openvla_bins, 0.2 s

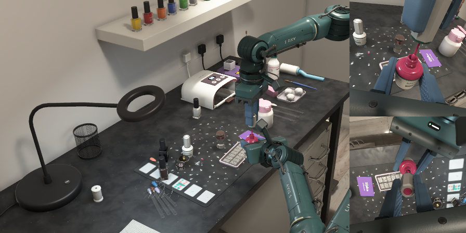R 218 7 1191, 9 86 50, -56 46 -69, 19. L 223 76 1239, -26 -15 95, 95 -24 22, 34. Camera 824, -8 -86 -50

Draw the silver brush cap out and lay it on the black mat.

126 116 122 121 138 144 1 125 129 128 128 128 128 0
